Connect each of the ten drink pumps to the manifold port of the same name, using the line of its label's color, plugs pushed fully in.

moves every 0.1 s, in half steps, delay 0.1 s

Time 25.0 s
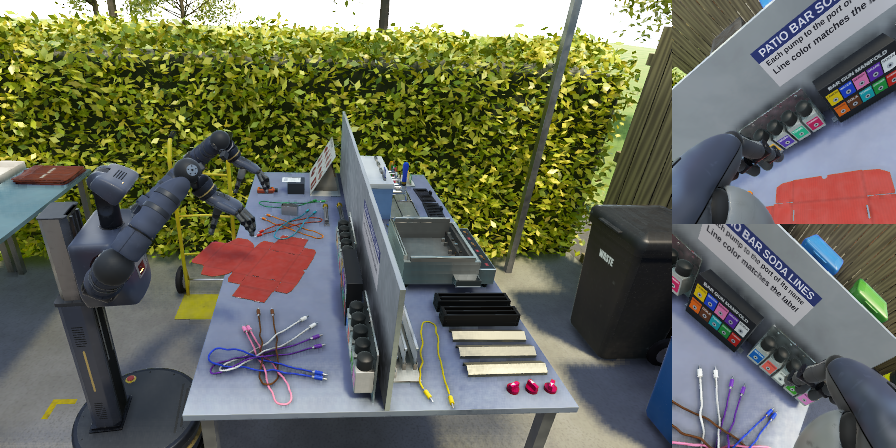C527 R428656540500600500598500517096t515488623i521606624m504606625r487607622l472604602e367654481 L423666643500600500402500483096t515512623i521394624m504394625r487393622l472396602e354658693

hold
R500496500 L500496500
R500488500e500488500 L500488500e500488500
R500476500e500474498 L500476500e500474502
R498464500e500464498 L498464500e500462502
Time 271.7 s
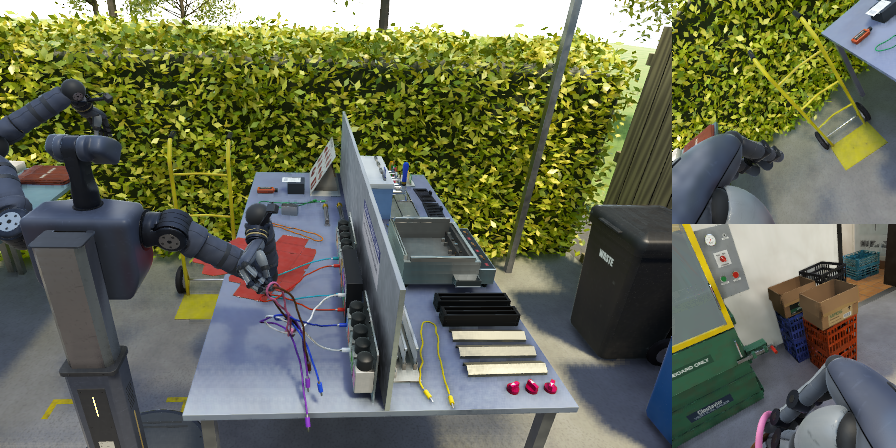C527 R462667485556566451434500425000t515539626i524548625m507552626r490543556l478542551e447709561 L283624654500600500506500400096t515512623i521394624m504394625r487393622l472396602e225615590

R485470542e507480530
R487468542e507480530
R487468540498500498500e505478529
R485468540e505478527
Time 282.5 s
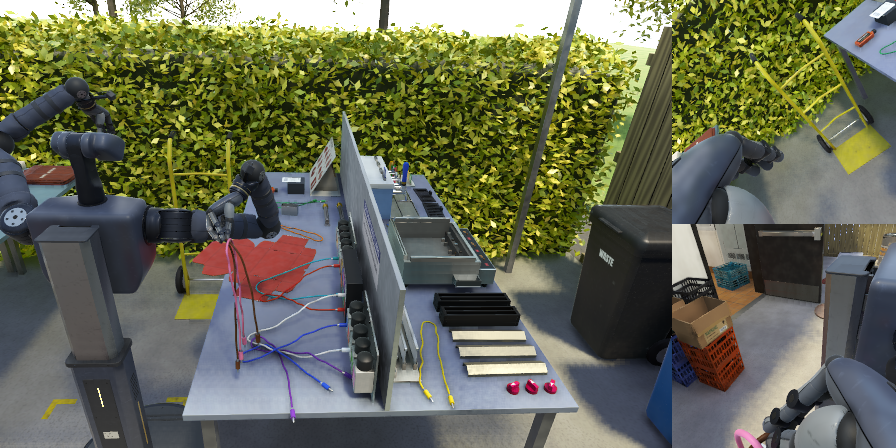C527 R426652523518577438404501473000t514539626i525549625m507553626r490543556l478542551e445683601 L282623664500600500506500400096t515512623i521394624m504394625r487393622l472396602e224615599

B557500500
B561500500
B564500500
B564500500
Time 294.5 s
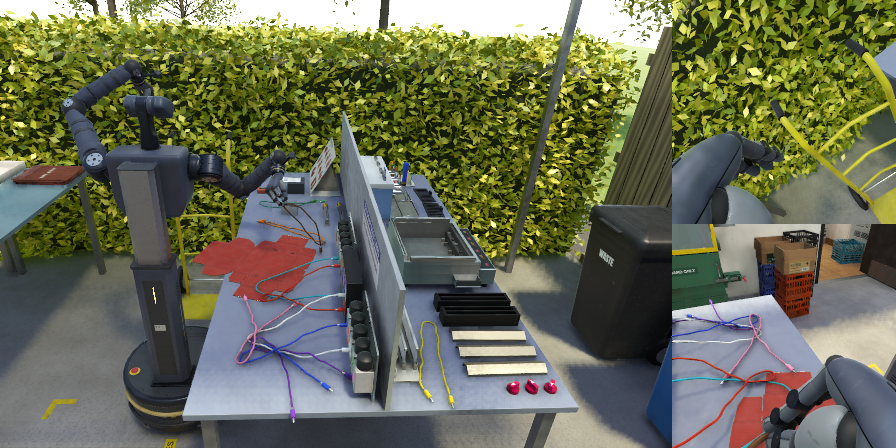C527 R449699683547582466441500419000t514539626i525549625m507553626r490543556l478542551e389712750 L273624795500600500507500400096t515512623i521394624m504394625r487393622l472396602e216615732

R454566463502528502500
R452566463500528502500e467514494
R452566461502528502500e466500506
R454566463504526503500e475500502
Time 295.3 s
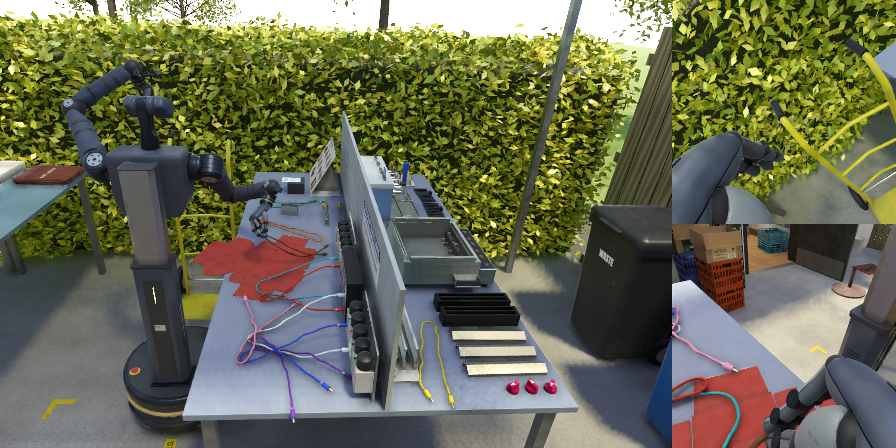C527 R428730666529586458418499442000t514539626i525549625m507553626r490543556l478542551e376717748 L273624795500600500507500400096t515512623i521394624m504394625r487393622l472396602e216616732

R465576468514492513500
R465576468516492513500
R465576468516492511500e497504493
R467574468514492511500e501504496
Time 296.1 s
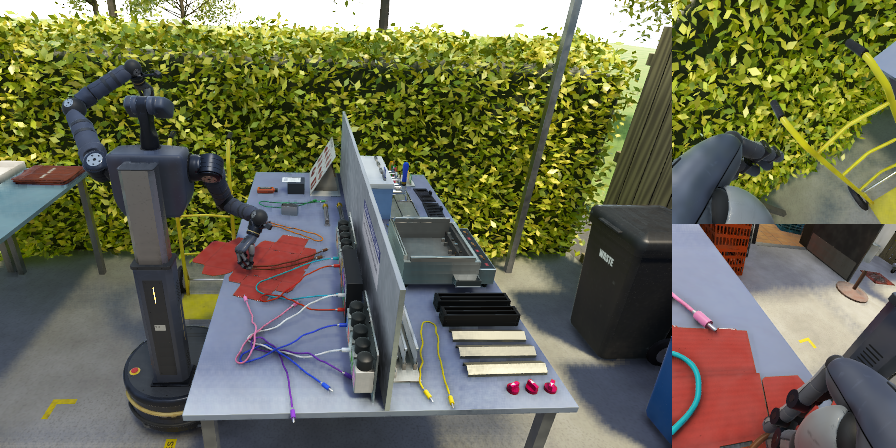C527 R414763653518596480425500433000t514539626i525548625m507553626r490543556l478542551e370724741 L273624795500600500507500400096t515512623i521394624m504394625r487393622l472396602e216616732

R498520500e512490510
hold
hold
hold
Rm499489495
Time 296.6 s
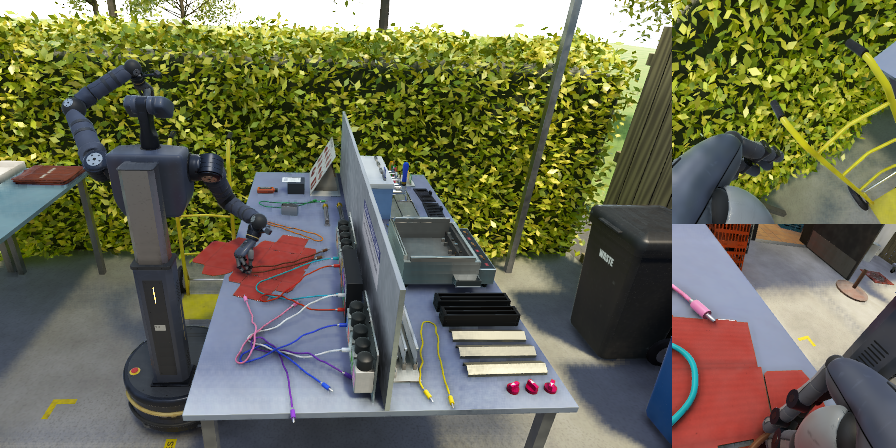C527 R413766653517597480425500434000t514539626i525548625m506552625r490543556l478542551e373723742 L273624795500600500507500400096t515512623i521394624m504394625r487393622l472396602e216615732

Rt503518493i498497499m499495497r500499502l500499501
Rt501502497i499507500m500505499r500498506l501498506
Rt501491498i499513500m500512500l501498505
Rt501489499i500516500m500513501r500499508l501499507
Rt501488499i499515499m500512501
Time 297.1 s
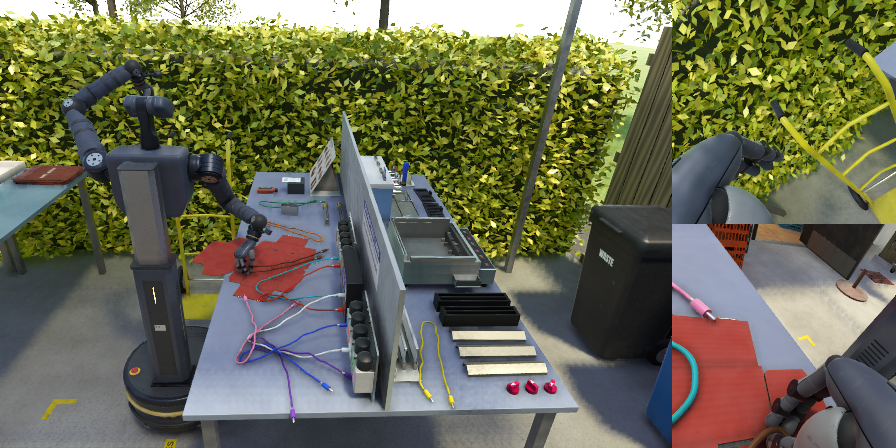C527 R413767653517597481425500434002t514538624i524554625m506556624r490541561l479540555e373723742 L273624795500600500507500400096t515512623i521394624m504394625r487393622l472396602e216615732

R500500500t500495500i500507500m500509501r500499503
Ri500501500m500507501r500500501l500500501
hold
Rt500501500
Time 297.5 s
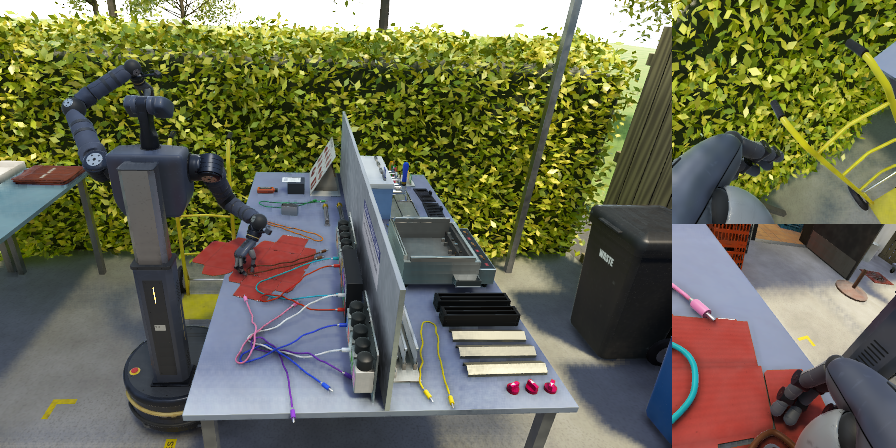C527 R413766653517597480425500434023t515528624i524566625m506567624r490540566l479539559e373723742 L273624795500600500507500400096t515512623i521394624m504394625r487393622l472396602e216615732

R500496500
R500474500m500502502
R504450503500498500500m500498501
R519440518498496498500m500496500
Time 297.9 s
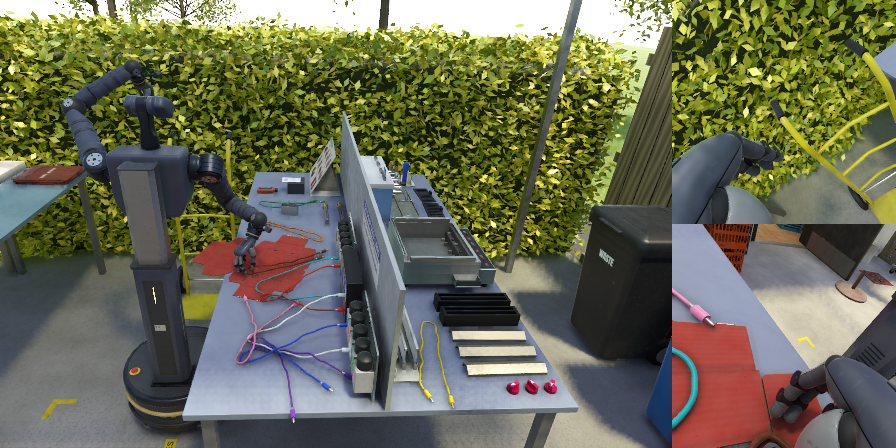C527 R413762653517597480425500433023t515529624i524565625m506569626r490540566l479539559e373722743 L273624795500600500507500400096t515512623i521394624m504394625r487393622l472396602e216615732

R535438532495494495500
R549442547491492492500
R555446554490492490500
R559450555490490490500e488474522
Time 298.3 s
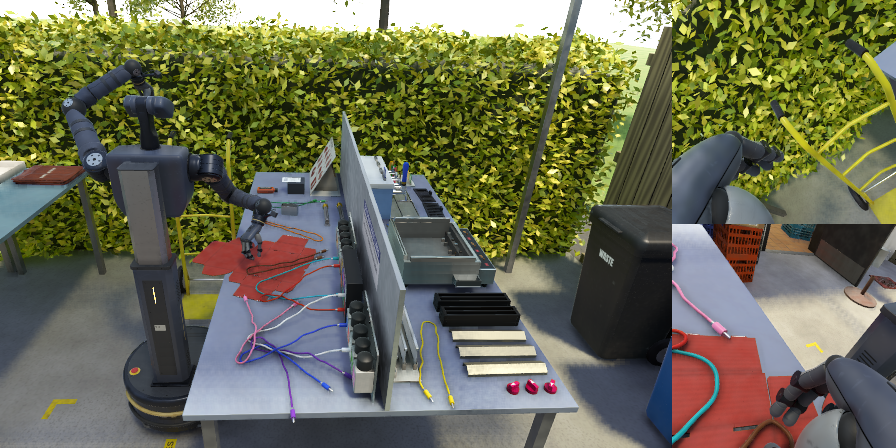C527 R421750660521595478428500430022t515529624i524565625m506566626r490540566l479539559e375717748 L273624795500600500507500400096t515512623i521394624m504394625r487393622l472396602e216615732

R559452555492490490500e491480517
R551458547493492491500e495482515
R539468535493494493500
R523484520
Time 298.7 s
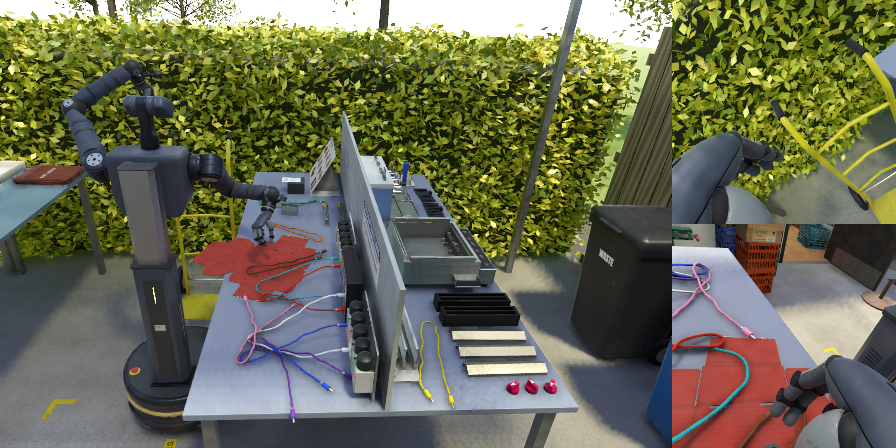C527 R434739672530591473433500426022t515529624i524565625m506566626r490540566l479539559e373712752 L273624795500600500507500400096t515512623i521394624m504394625r487393622l472396602e216615732

R509496508498498498500
hold
R498500498
hold
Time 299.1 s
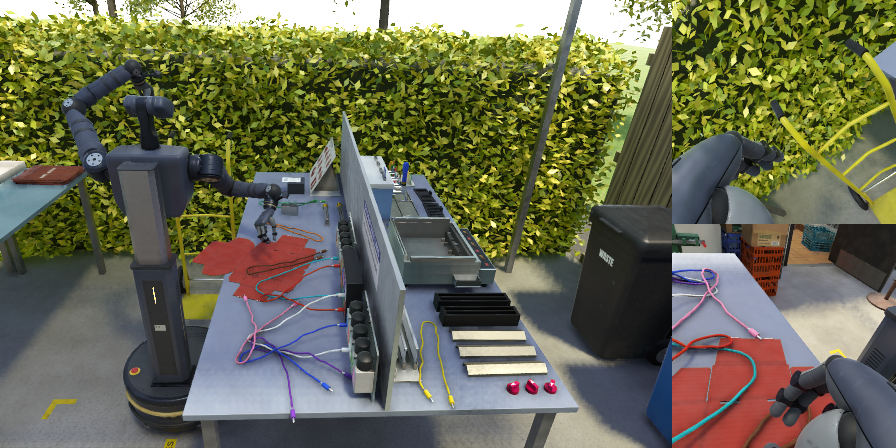C527 R436737674532591472434500425021t515529624i524565625m506565626r490540566l479539559e373711753 L273624795500600500507500400096t515512623i521394624m504394625r487393622l472396602e216615732

Rt500496502i500506502m500496497
Rt500484503i498519503m499484485
Rt500470501i496529501m499477466
Rt501466498i493532497m500482460
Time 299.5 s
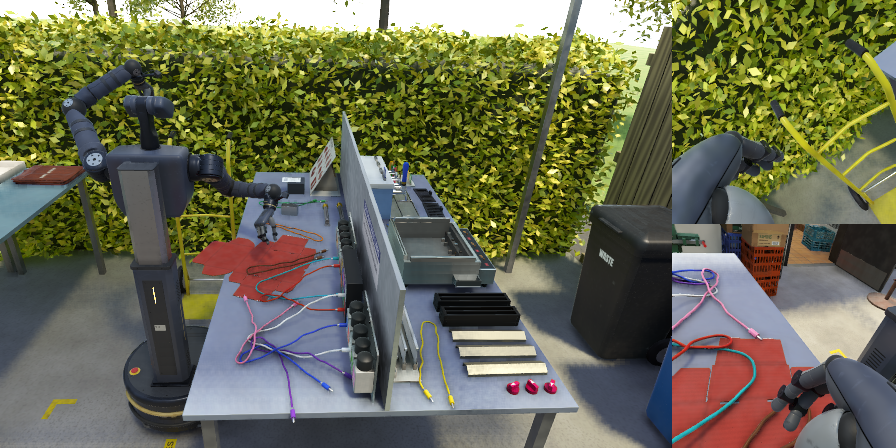C527 R436737674532590472434500425027t515524626i523572627m506560621r490540566l479539559e373711753 L273624795500600500507500400096t515512623i521394624m504394625r487393622l472396602e216615732

Rt500473496i494523496m501493468
Ri495512497
Rm500500494
Rm500501496
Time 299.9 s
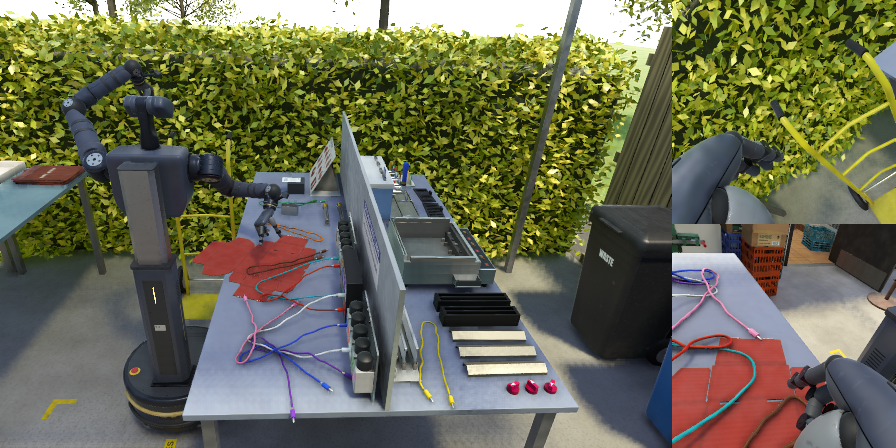C527 R436737674532590472434500425070t515488623i516605624m506542578r490540566l479539559e373711753 L273624795500600500507500400096t515512623i521394624m504394625r487393622l472396602e216615732

R502500500500498500500t500503501i499497501m500501496
R513506508500490498500t500512501i500489501
R527512517501480496500
R539518523501472496500t500513500i500487500e484490507
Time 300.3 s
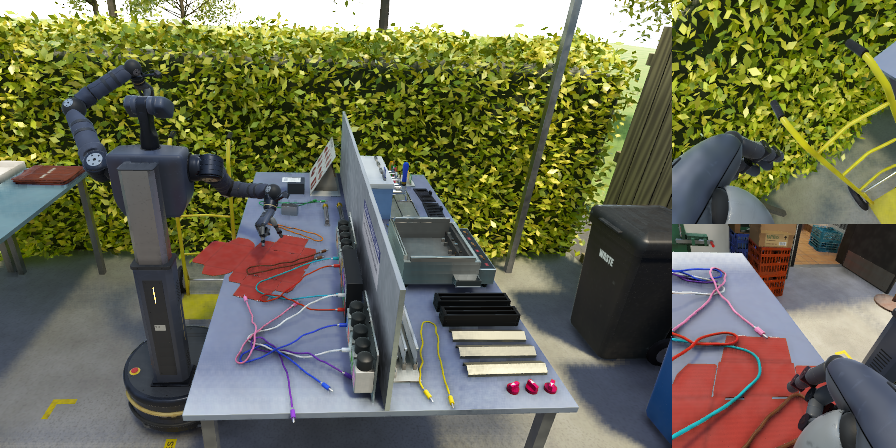C527 R438738675534590474438500421060t515495625i515598625m506543574r490540566l479539559e372711753 L273624795500600500507500400096t515512623i521394624m504394625r487393622l472396602e216615732

R544522526499466494500t500511500i500488500e488470520
R548524527499464492500t500513500i500487500e490464525
R548522527499462492500t500514500i500487500e494466521
R548522529499462494500t500512500i500488500e501470518
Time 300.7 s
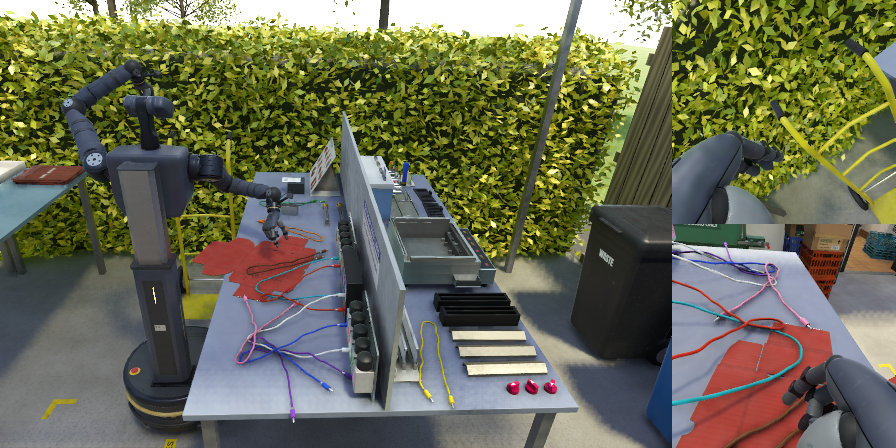C527 R448743681544588484461503408038t515510624i515582625m506543574r490540566l479539559e369706756 L273624795500600500507500400096t515512623i521394624m504394625r487393622l472396602e216615732

R548522527499464494500t500510500i500488500e507474516
R548522527499464492500t500509500i500488500e509484508
R550522527499464492500t500508500i500495500
R550522527499464494500t500508500i500495500
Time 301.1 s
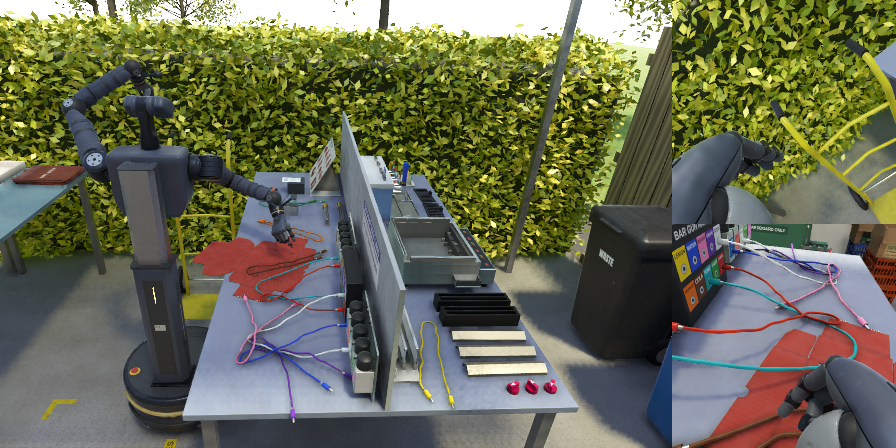C527 R458748687550586495485504401020t515521624i515570625m506543574r490540566l479539559e370701759 L273624795500600500507500400096t515512623i521394624m504394625r487393622l472396602e216616732

R548522527501464494500t500501499i500496499e501528482
R548522527501464492500t501507498i501489498m500500498r500500498l500500498e507524485
R550522525499464492500t500501500i500499500m500500501r500500501l501500500e505540472
R550524525499464494500t501508499i501494499m500500499r500500499l500500499
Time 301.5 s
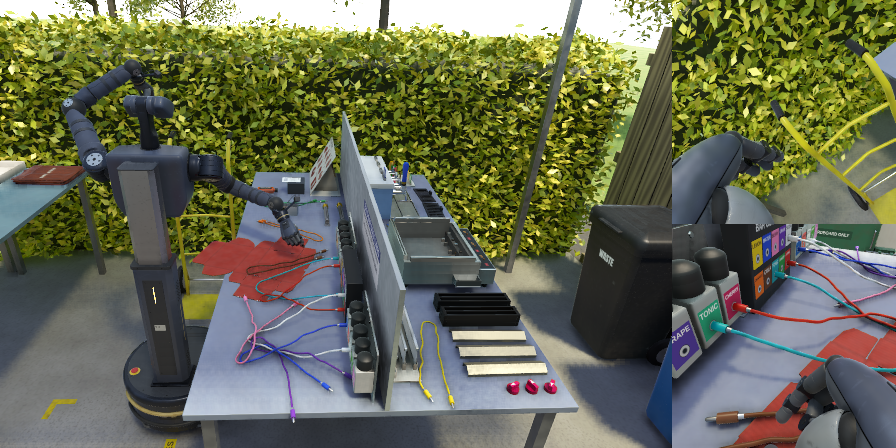C527 R471753695554583512516503401008t515529623i516561624m506543573r490540565l479539559e371707756 L273624795500600500507500400096t515512623i521394624m504394625r487393622l472396602e216615732

R550522525499462494500t500499501i499504501m500500501r500500501l500500501
R550522527501462492500t500502500i500498500
R550522527501464492500t499497501i499504501
R543520522501470494500
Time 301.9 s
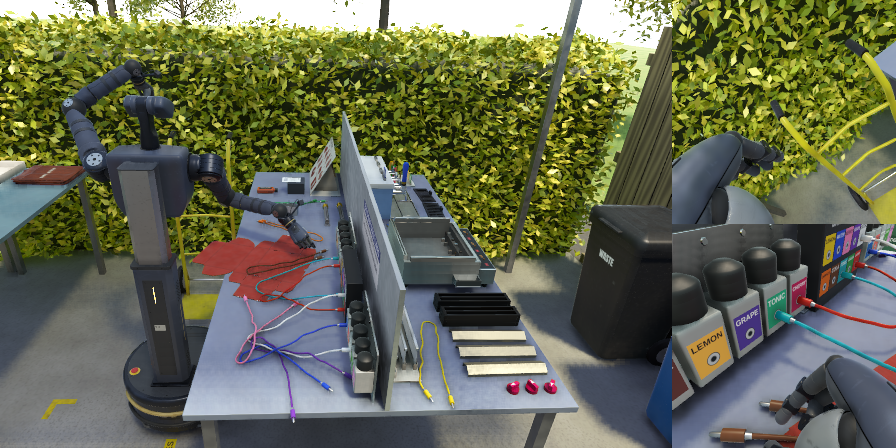C527 R481758701553581525540502409007t515531624i516562625m506543573r490540565l478539559e372720745 L273624795500600500507500400096t515512623i521394624m504394625r487393622l472396602e216615732

R533514518501476496500
R519508509500486498500t500499500
R506502503i500501500
hold
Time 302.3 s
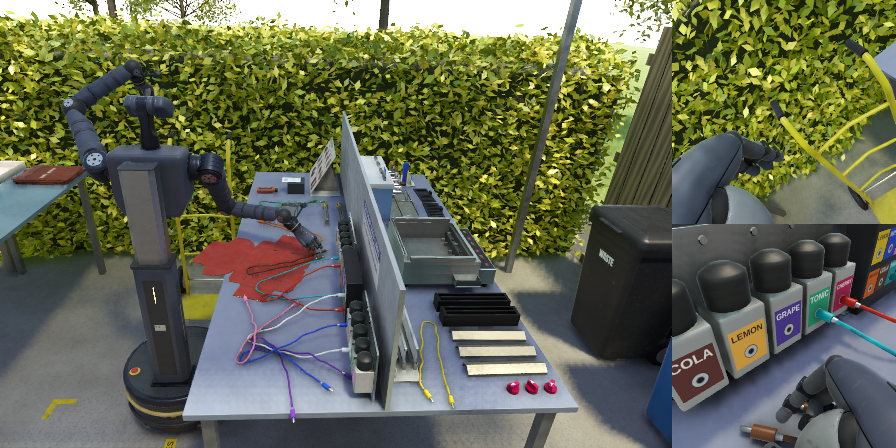C527 R488761705550579535556500417009t515529624i515564625m506543574r490540566l478539559e374728736 L273624795500600500507500400096t515512623i521394624m504394625r487393622l472396602e216615732

hold
hold
hold
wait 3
R513508496502494500500
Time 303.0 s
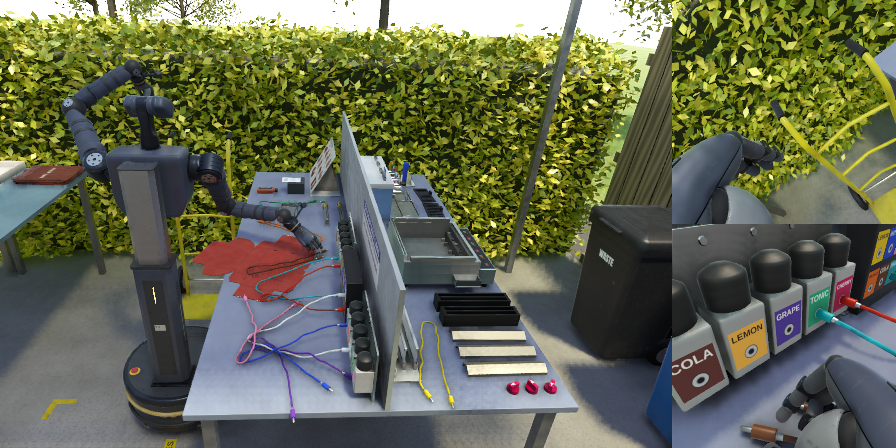C527 R488761705551579535556500417010t515529624i515564625m506543574r490540566l478539559e374728736 L273624795500600500507500400096t515512623i521394624m504394625r487393622l472396602e216615732

R523518494504488503500
R519522493
R509524497502496500500
R500524500
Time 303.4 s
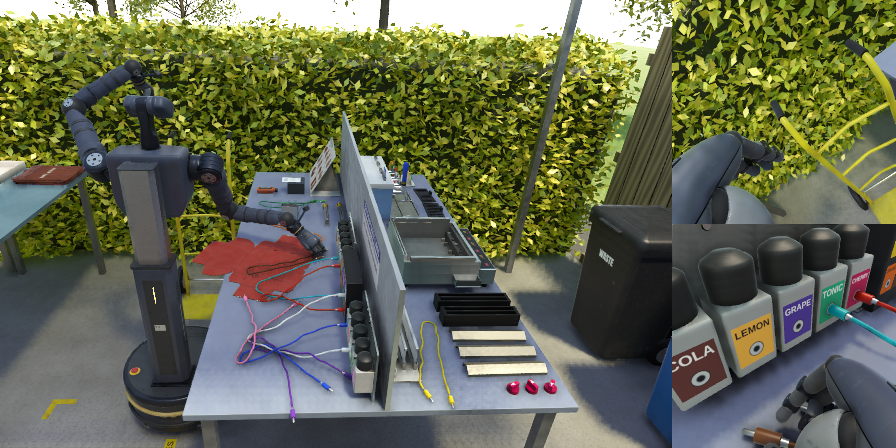C527 R492765704547579539561502421010t515529624i515564625m506543574r490540566l478539559e377731731 L273624795500600500507500400096t515512623i521394624m504394625r487393622l472396602e216615732

R498520500
R498512500
hold
hold
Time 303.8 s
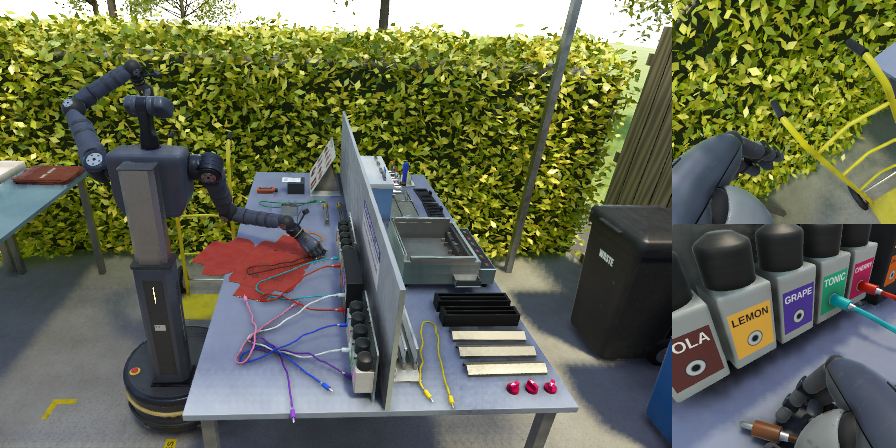C527 R492768704548579539561502421010t515529624i516564625m506543574r490540566l478539559e377732729 L273624795500600500507500400096t515512623i521394624m504394625r487393622l472396602e216615732

hold
Rt500504500i500498500
Rt500505500i500497500
Ri500496500
Rt500504500i500496500
